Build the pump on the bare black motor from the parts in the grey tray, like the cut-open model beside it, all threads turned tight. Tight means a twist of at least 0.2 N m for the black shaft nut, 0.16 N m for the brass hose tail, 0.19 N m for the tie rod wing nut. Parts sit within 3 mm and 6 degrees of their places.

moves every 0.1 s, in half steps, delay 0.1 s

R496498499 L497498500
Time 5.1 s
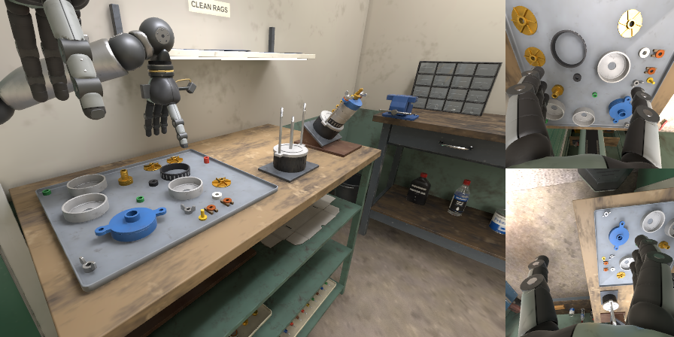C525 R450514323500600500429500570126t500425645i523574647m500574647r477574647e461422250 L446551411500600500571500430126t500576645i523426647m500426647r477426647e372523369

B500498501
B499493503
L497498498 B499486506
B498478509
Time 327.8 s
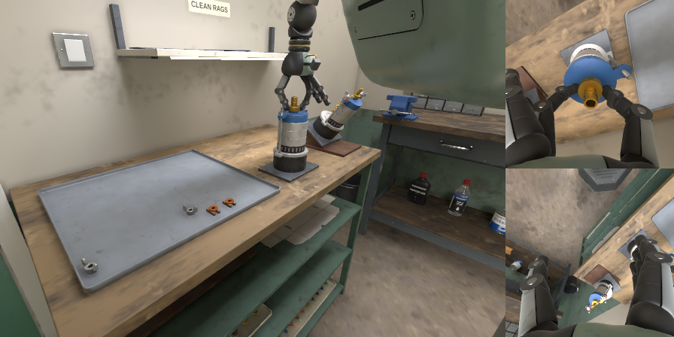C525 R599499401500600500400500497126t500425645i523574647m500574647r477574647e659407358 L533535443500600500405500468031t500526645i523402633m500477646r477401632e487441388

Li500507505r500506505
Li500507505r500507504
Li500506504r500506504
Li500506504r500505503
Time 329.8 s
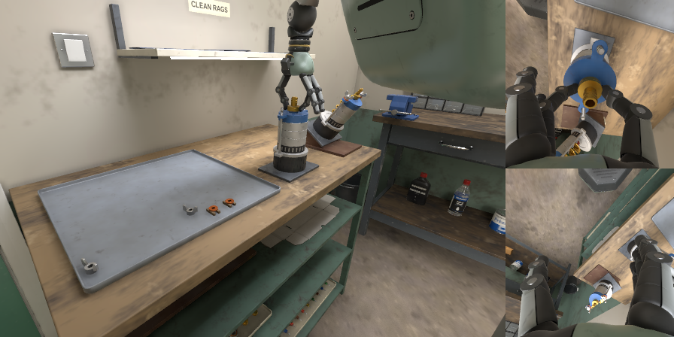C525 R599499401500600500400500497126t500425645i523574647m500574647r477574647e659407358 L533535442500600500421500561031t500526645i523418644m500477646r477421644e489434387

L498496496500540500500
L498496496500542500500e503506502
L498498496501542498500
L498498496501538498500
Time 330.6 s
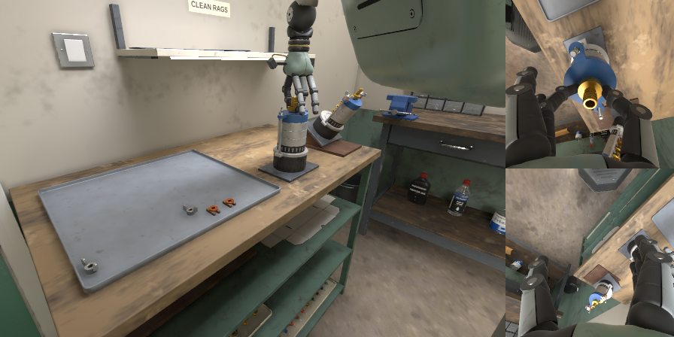C525 R599499401500600500400500497126t500425645i523574647m500574647r477574647e659407358 L532535442500600500463500593031t500526645i523418644m500477646r477421644e489433386

hold
hold
hold
L500498497500520500500
L500496497500536500500e499508502
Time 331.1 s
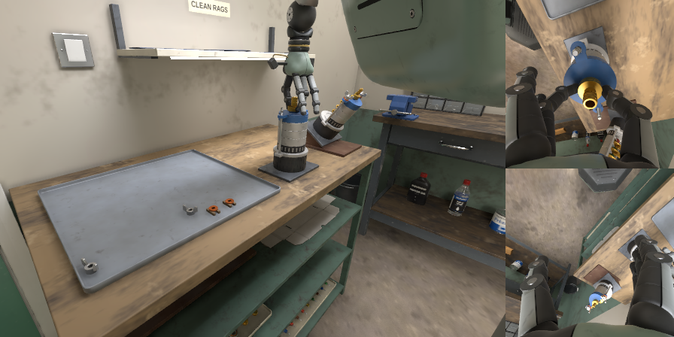C525 R599499401500600500400500497126t500425645i523574647m500574647r477574647e659407358 L532535442500600500457500590030t500526645i523418644m500477646r477421644e489434387

L501496496503526500500
hold
L498496496500502500500
hold
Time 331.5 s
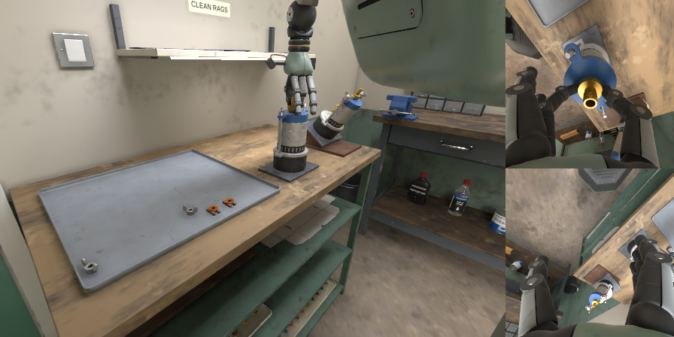C525 R599499402500600500400500497126t500425645i523574647m500574647r477574647e659407358 L533535442500600501473499596031t500526645i523418644m500477646r477421644e488434387

hold
hold
hold
L498498496500500500500t500489497m500517495
L501498496500496500500t500501500m500501500
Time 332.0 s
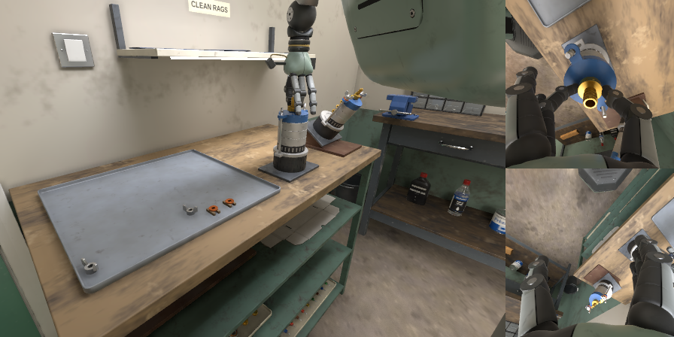C525 R599499401500600500400500497126t500425645i523574647m500574647r477574647e659407358 L533535442500600500473500596031t500526645i523418644m500477646r477421644e488434387

L501496496500496500500m500499500
L498498496500498500500
Lt500500499m500499500
L500496497500504500500m500499500
L500492497500506500500t500504500i500499499m500495500r500498499
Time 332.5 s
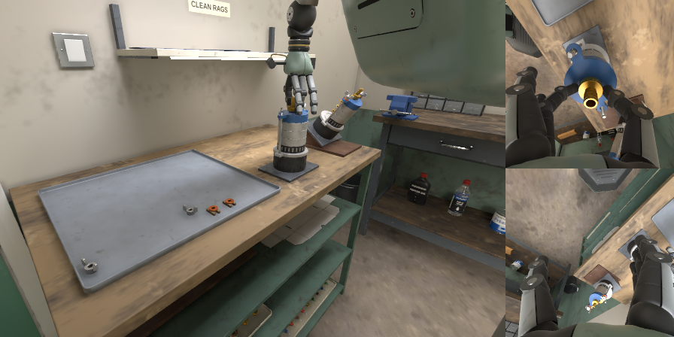C525 R599499401500600500400500497126t500425645i523574647m500574647r477574647e659407358 L532535442500600500470500595035t500528645i523418644m500476647r477421644e488434387

L500486497500506500500t500507500i500489493m500492500r500488494
L498474496t500507500i500487492m500493500r500486492
L498464496t500503500i500487491m500496500r500486492
L497472498i500489491r500487491
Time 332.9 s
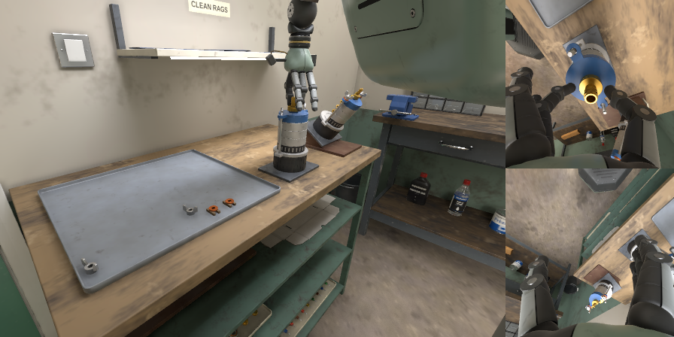C525 R599499401500600500400500497126t500425645i523574647m500574647r477574647e659407358 L533532442500600500473500596046t500533645i523410639m500469647r477413640e488432386

Li500492493r500489492
L500498497i500493495
hold
L500496497t500499500m500502500r500498498
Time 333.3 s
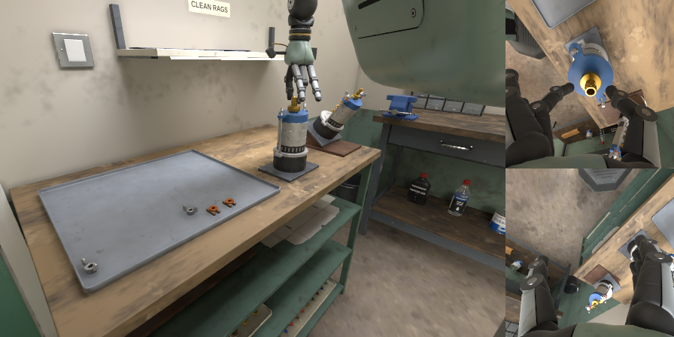C525 R599499401500600500400500497126t500425645i523574647m500574647r477574647e659407358 L533528442500600500473500596048t500534645i523399630m500468647r477399631e488431385

L496480495t500495500m500505500
L490464486503494500500
L469464461503476500500m500505500
L445476432500458500500t500496500m500504500
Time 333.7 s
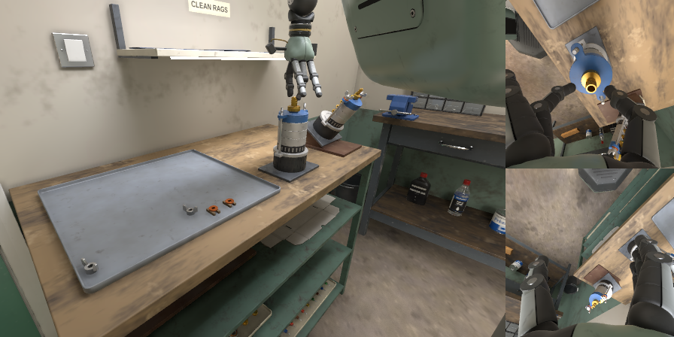C525 R599499401500600500400500497126t500425645i523574647m500574647r477574647e659407358 L532524441500600501472499596042t500531645i523397629m500472647r477400631e486428384

L429494416498444499500t500496500m500503500
L425514411498434499500t500495499i500501501m500508498r500499499e398510468
L427536415500428500500t500499500i500500499m500501500r500498498e407522469
L434552420500422500500t500499500i500500499m500502500e417536472
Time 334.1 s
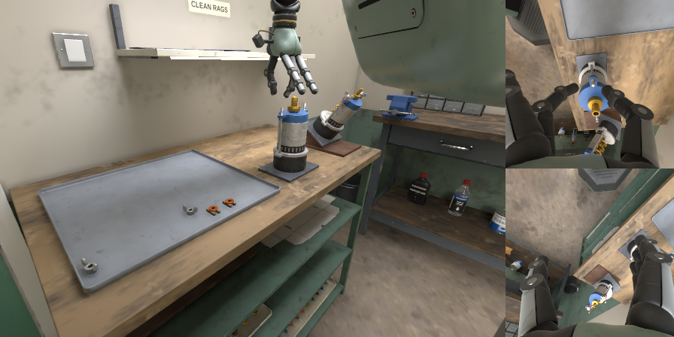C525 R599499401500600500400500497126t500425645i523574647m500574647r477574647e659407358 L518523425500600501436500577033t500527645i523398629m500476646r477400631e465427378

L439564423497418500500i500499499m500498501r500496496
L441570427497416500500
L441574427500414500500
L443572428500416500500m500499500
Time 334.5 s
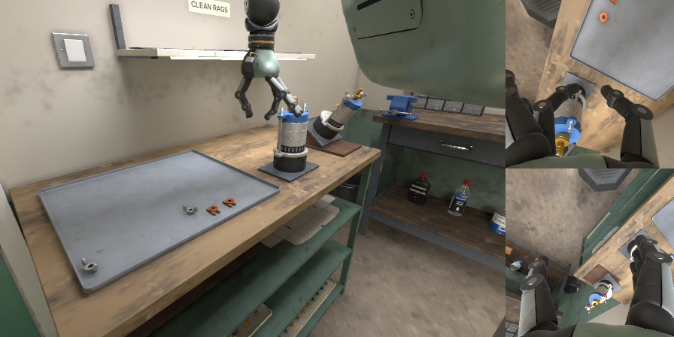C525 R599499401500600500400500497126t500425645i523574647m500574647r477574647e659407358 L504537409500600500404500526032t500526644i523397628m500477647r477400632e447437371

L443572428500416500500e443550463
L443572428500416500500e447548458
L444570429500418500500e452548454
L447572429500418500500e449556447
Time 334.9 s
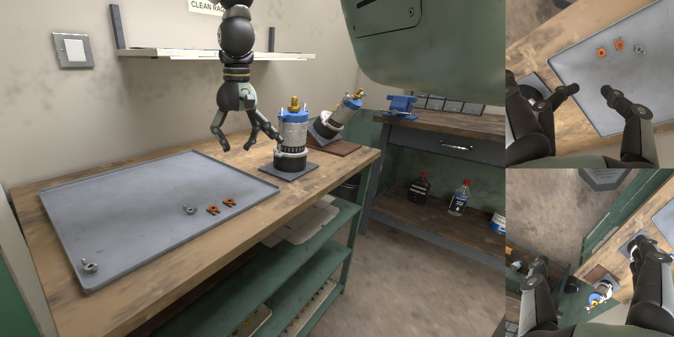C525 R599499401500600500400500497126t500425645i523574647m500574647r477574647e659407358 L491553394500600501407500464032t500526644i523397629m500476647r477400632e433448363

L450570436500426500500e453562445
L457566446500438500500e463556452
L472560463500460500500
L489546485500482500500
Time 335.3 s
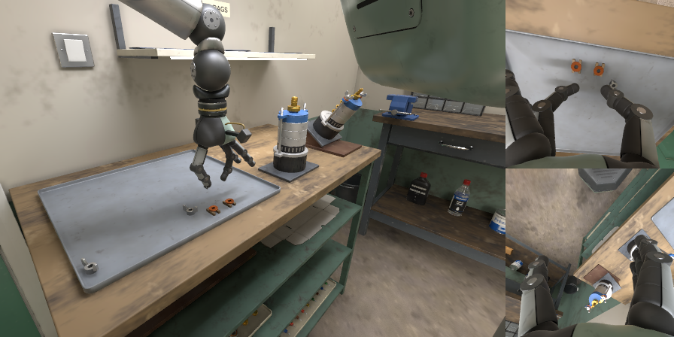C525 R599499401500600500400500497126t500425645i523574647m500574647r477574647e659407358 L480569380500600500440500420032t500526644i523397629m500476647r477400632e423461351

L498526496
hold
hold
hold
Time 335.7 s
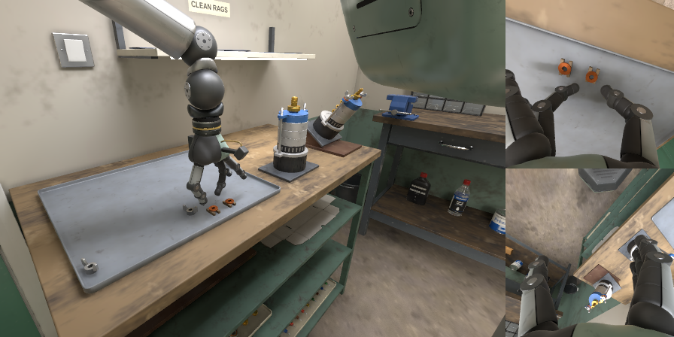C525 R599499401500600500400500497126t500425645i523574647m500574647r477574647e659407359 L478576379500600500447500415032t500526644i523397629m500476647r477400632e422464350

hold
hold
L503498500
L504498501
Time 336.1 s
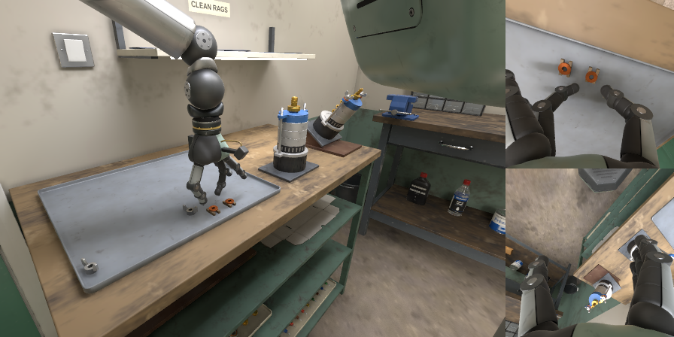C525 R599499401500600500400500497126t500425645i523574647m500574647r477574647e659407358 L478576378500600500447500415032t500526644i523397629m500476647r477400632e422464350

hold
hold
hold
L504516491
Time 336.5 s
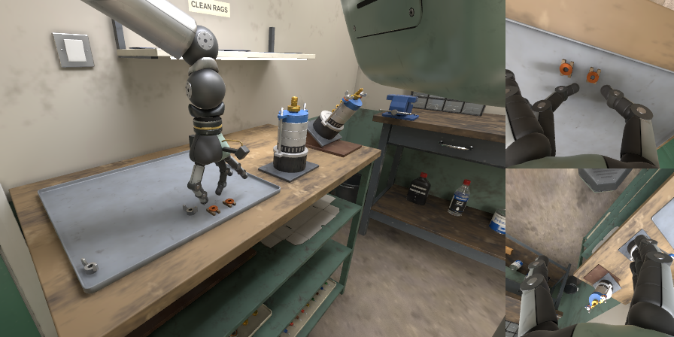C525 R599499401500600500400500497126t500425645i523574647m500574647r477574647e659407359 L478576379500600500447500415032t500526644i523397629m500476647r477400632e423464350

L506534487
L506536492e507528507
L502526497e504528501
L501514498
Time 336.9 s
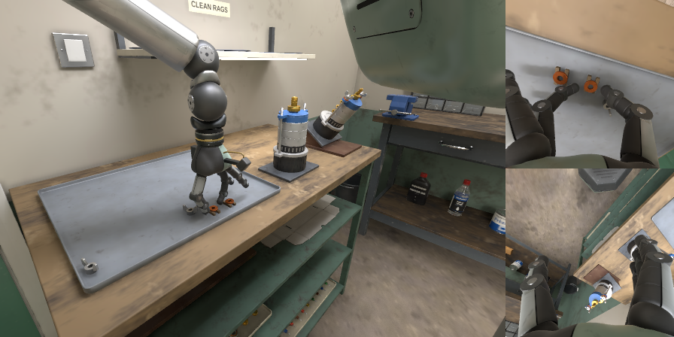C525 R599499401500600500400500497126t500425645i523574647m500574647r477574647e659407358 L479582377500600500447500415032t500526644i523397629m500476647r477400632e423468351

hold
hold
Lm500501500r500497498
Lt500497500i500502502m500506499r500499499
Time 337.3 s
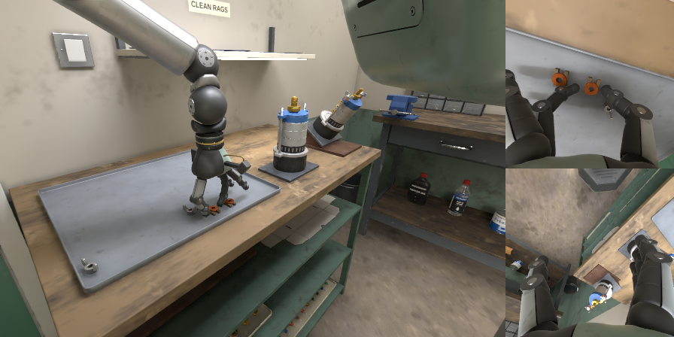C525 R599499401500600500400500497126t500425645i523574647m500574647r477574647e659407359 L479583378500600500447500415032t500526644i523397629m500477646r477400632e423470351

Lt500493498i500506505m500511497r500502502
L501498496r500506505
L501498498500498500500i500506505m500507498r500506505
Lt500496500i500506505r500506505
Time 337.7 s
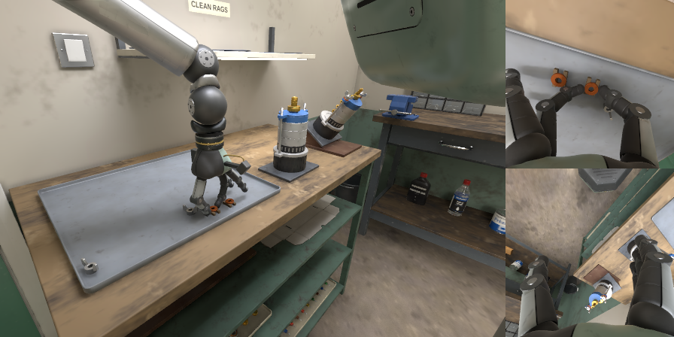C525 R599499401500600500400500497126t500425645i523574647m500574647r477574647e659407359 L479583377500600500447500415019t500522643i523402633m500485644r477402633e423470351

Li500506505m500502500r500506505
Li500507505
Li500504503m500503500
Lm500504499
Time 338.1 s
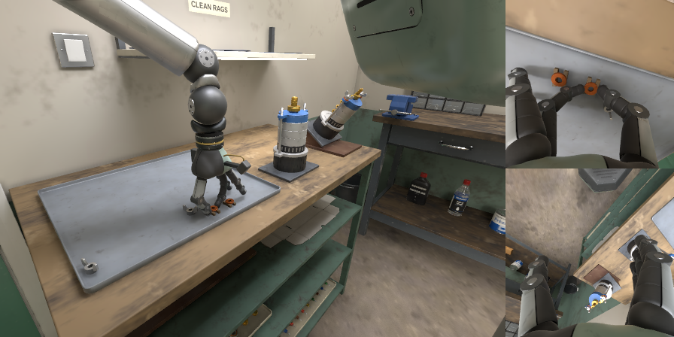C525 R599499401500600500400500497126t500425645i523574647m500574647r477574647e659407359 L479583377500600500448500415018t500520644i523409638m500485645r477408638e423470351

Lt500497499i500501501m500505499
Li500500499
hold
Lt500496499
hold
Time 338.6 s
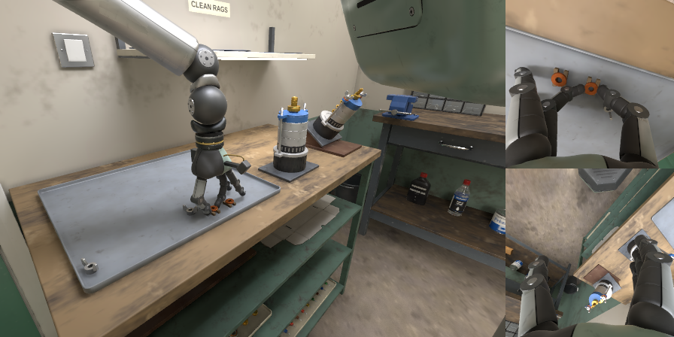C525 R599499401500600500400500497126t500425645i523574647m500574647r477574647e659407359 L479583377500600500448500415017t500520644i523412640m500486645r477409639e423470351

hold
L501492498m500505499
L501488498
L501484498
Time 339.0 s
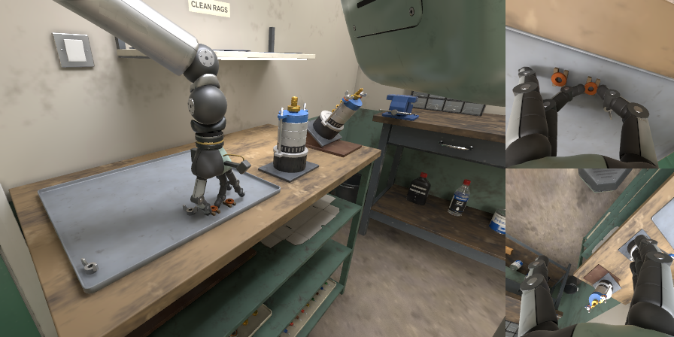C525 R599499401500600500400500497126t500425645i523574647m500574647r477574647e659407359 L479583377500600500448500415017t500520644i523414642m500485645r477409639e423470351

L501480498
L501470498
L504458501500504500500
L516436516500512500500m500506498
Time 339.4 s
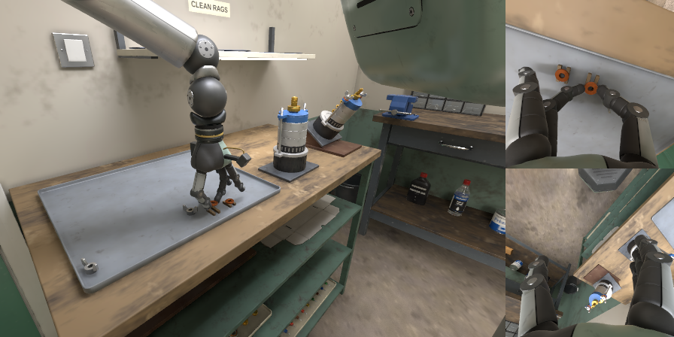C525 R599499401500600500400500497126t500425645i523574647m500574647r477574647e659407359 L479578377500600500448500415017t500520644i523414642m500485646r477409639e422468350

L531420536500524500500
L549420556499538502500e539454559
L562426572499548502500e557452576
L569432580499552502500e564456576
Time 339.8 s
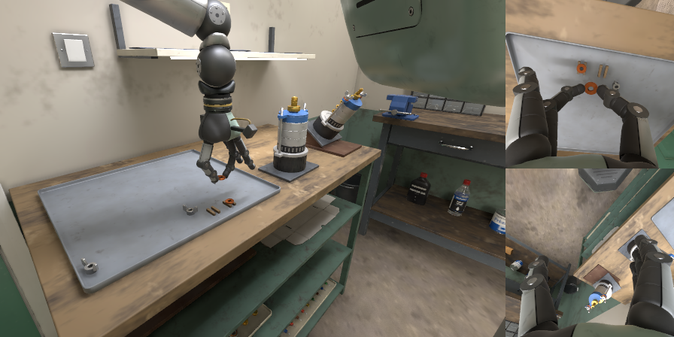C525 R599498401500600500400500497126t500425645i523574647m500574647r477574647e659407359 L485563385500600500433500426017t500520644i523414642m500485646r477409639e426460355

L567432579500554500500e570454568
L567432576500552500500e574438562
L565432577500552500500e574436554
L565434575500552500500e584434547
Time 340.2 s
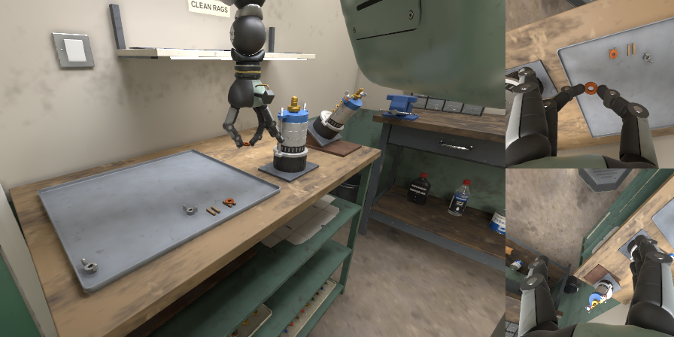C525 R599499402500600500400500497126t500425645i523574647m500574647r477574647e659407358 L500548402500600500409500458017t500520644i523414642m500485646r477409639e441449370

L565432577501552498500e587434539
L564432579501552498500e586448534
L564432579501554498500e590458531
L565440577502552501500
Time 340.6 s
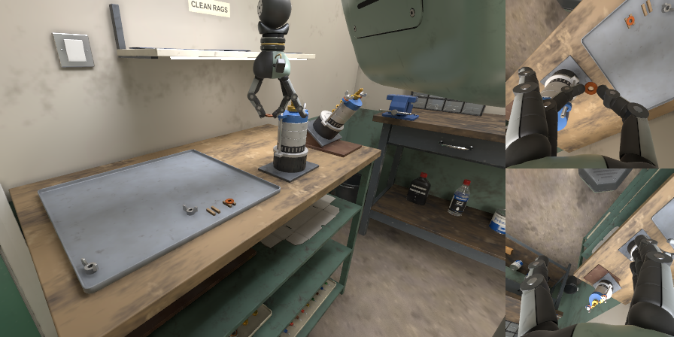C525 R599499401500600500400500497126t500425645i523574647m500574647r477574647e659407358 L515533419500600500400500496017t500520644i523414642m500485646r477409639e459435378

L569448580502550501500
L574460586500548500500
L573478588501542498500t500497500m500507497
L568500584503536500500
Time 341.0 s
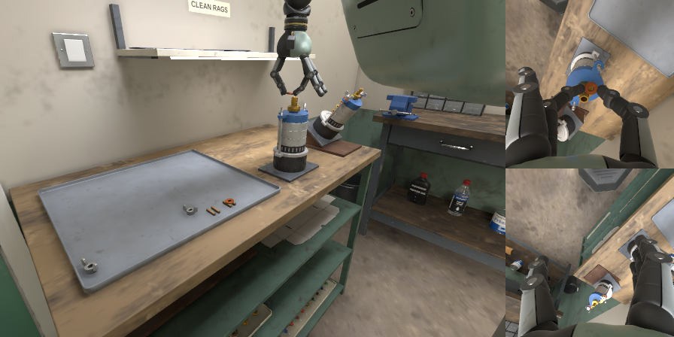C525 R599499401500600500400500497126t500425645i523574647m500574647r477574647e659407358 L530522438500600499406500534017t500520644i523414642m500485646r477409639e483430384

L559518573503530500500
L535536544503518500500
L511548515
L496532499t500495498
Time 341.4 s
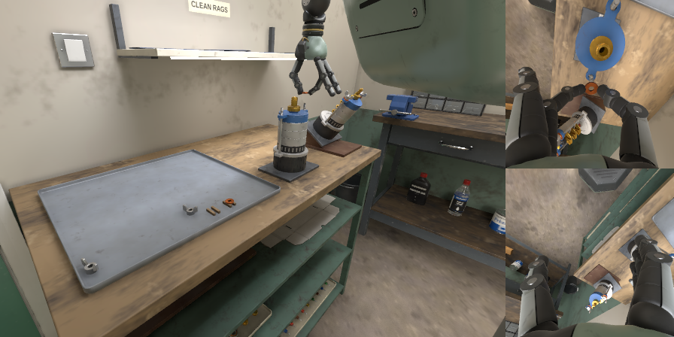C525 R600499402500600500400500497126t500425645i523574647m500574647r477574647e659407358 L544526453500600500416500554017t500521645i523414642m500486645r477409639e507437387

L492510497
hold
L500498497500500500500
hold
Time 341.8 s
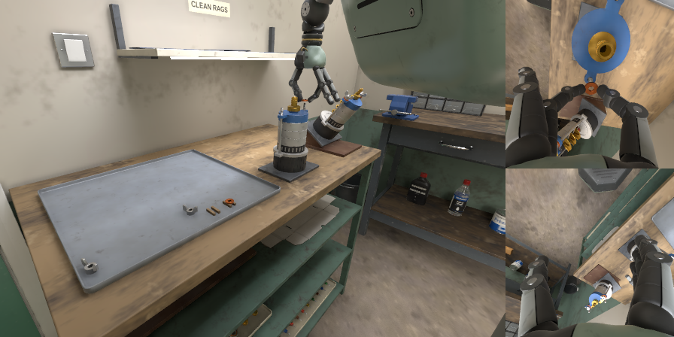C525 R599499401500600500400500497126t500425645i523574647m500574647r477574647e659407358 L543530453500600500416500554016t500520645i523414642m500486645r477409639e507440388

hold
hold
hold
L493498495
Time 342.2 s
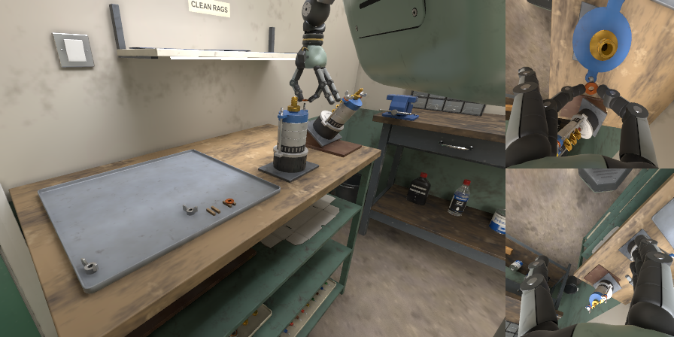C525 R600499401500600500400500497126t500425645i523574647m500574647r477574647e659407358 L544530453500600500416500554016t500520644i523414642m500486645r477409639e507440388

L492498494
hold
L496498495
hold
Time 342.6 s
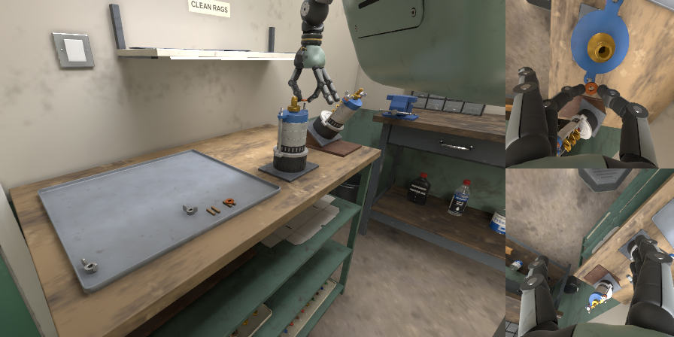C525 R599499401500600500400500497126t500425645i523574647m500574647r477574647e659407358 L543530453500600500416500554016t500520644i523414642m500486645r477409639e506440388

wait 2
L501502496
L501504496
L501506496
L498508496
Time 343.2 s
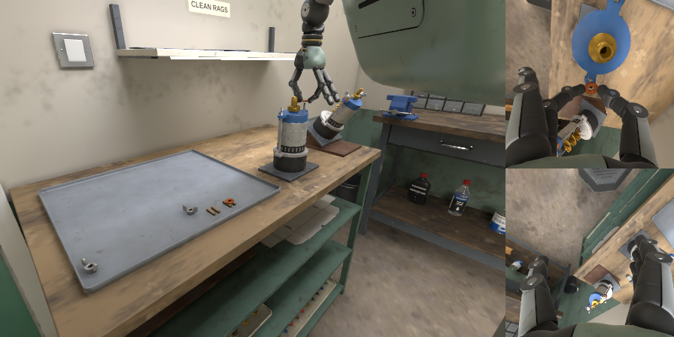C525 R599499401500600500400500497126t500425645i523574647m500574647r477574647e659407358 L543531453500600500416500554016t500520644i523414642m500486645r477409639e506440388

L498510496
L498508496
L498508496
L498508496
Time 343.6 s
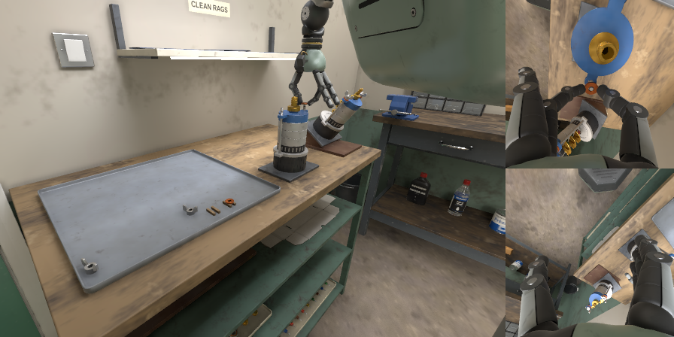C525 R599499401500600500400500497126t500425645i523574647m500574647r477574647e659407358 L543533453500600500416500554016t500520644i523414642m500486645r477409639e507441389

L498508496
L498508496
L498508496
L497508498
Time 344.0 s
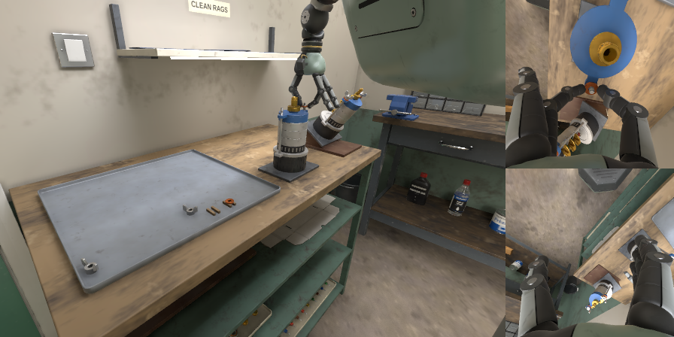C525 R599499401500600500400500497126t500425645i523574647m500574647r477574647e659407358 L543535453500600500416500554016t500520644i523414642m500486645r477409639e507443389

L497508498
L498506496
L498504496
hold
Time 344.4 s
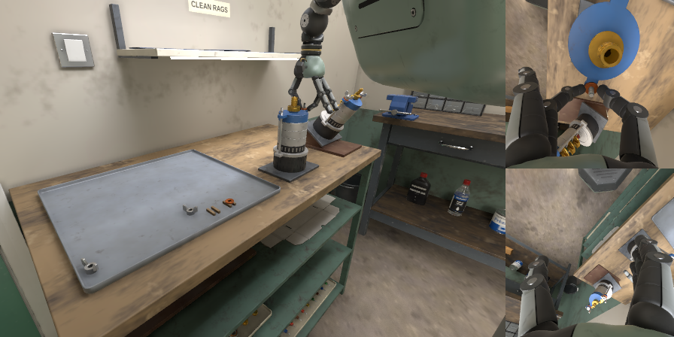C525 R599499401500600500400500497126t500425645i523574647m500574647r477574647e659407358 L543537453500600500416500554016t500520644i523414642m500486645r477409639e507444389

hold
hold
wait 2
L499500494
hold
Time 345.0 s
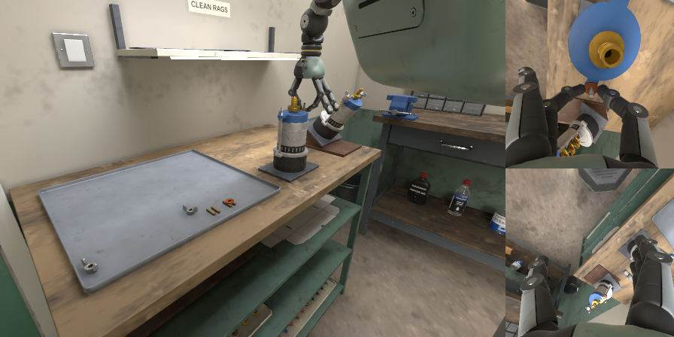C525 R599499401500600500400500497126t500425645i523574647m500574647r477574647e659407358 L543537453500600500416500554016t500520644i523414642m500486645r477409639e507444389

L498498496
hold
hold
hold
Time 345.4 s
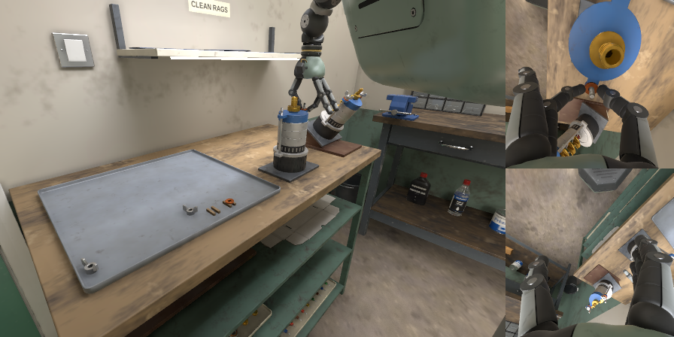C525 R599499401500600500400500497126t500425645i523574647m500574647r477574647e659407358 L543537453500600500416500554016t500520644i523414642m500486645r477409639e507444389

L498498496500498500500t500497499i500497498m500503499
L498498496500496500500t500499500i500499500m500501500
L498500496500494500500t500501500m500499500
L498500496500494500500
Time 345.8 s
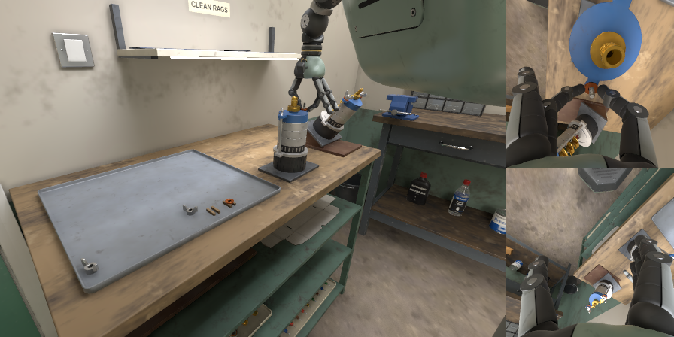C525 R599499401500600500400500497126t500425645i523574647m500574647r477574647e659407358 L543537453500600500415500552018t500521645i523414642m500485645r477409639e507444389

L498498496500498500500t500501500m500499500
L498496496500504500500t500502500i500501501m500499500
L498492496500506500500t500504500i500499499m500495500r500499499
L498488496501506498500t500504500i500498499
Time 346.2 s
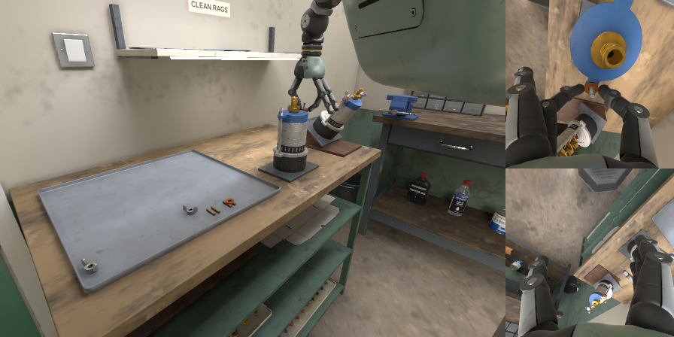C525 R599499401500600500400500497126t500425645i523574647m500574647r477574647e659407358 L544537453500600500415500552021t500522645i523413641m500484645r477409639e507444389

L498474496i500494496m500495501r500495496
L495456494500500500500t500501500i500491493m500496501r500492494
L485432482500494500500i500487490m500496501r500491493
L472424463500488500500r500493494
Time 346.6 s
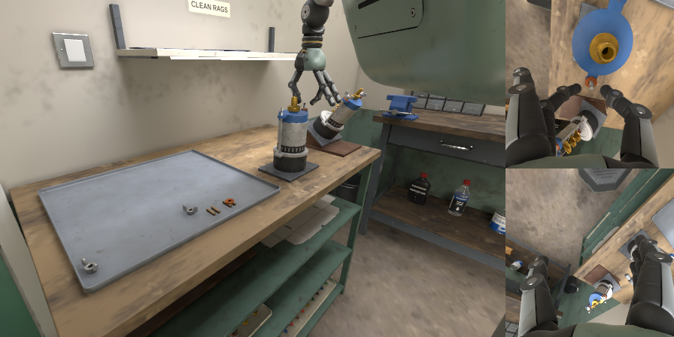C525 R599499401500600500400500497126t500425645i523574647m500574647r477574647e659407358 L543530452500600500416500554029t500525645i523409639m500479646r477404635e506441389

L447448436500478500500i500492494
L429488414500468500500r500497497e378474483
L418518404500460500500e374492478
L421536403498454499500i500496496e389500474
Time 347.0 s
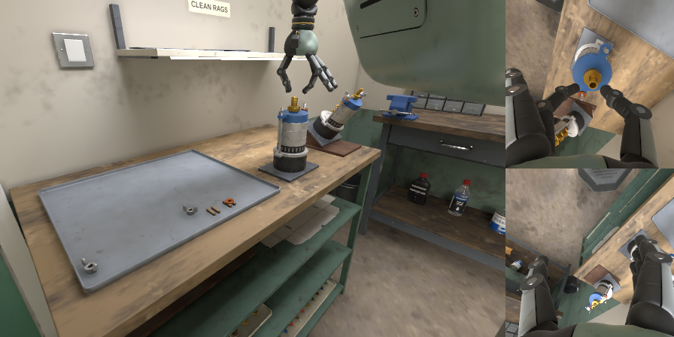C525 R599499401500600500400500497126t500425645i523574647m500574647r477574647e659407358 L531522438500600501407499536031t500525645i523402633m500477646r477398630e486431385

L429556409498450499500i500496496e405516475
L436570414497448500500e414536479
L436576417497448500500e422546479
L437576419500448500500
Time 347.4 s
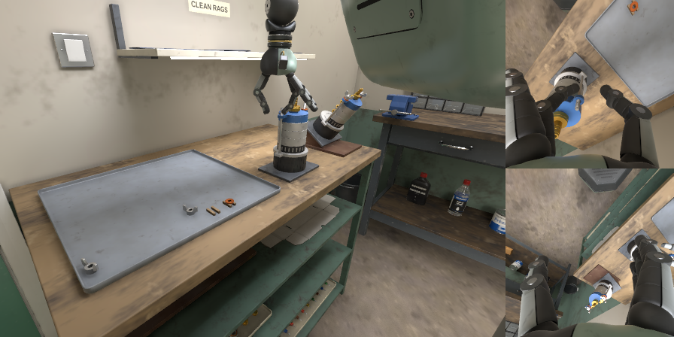C525 R599499401500600500400500497126t500425645i523574647m500574647r477574647e659407358 L516536419500600500400500499031t500525645i523402633m500477646r477398629e462434380

L437576419500448500500
L435576418500446500500e426564466
L435576418500446500500e428562460
L435576418500448500500
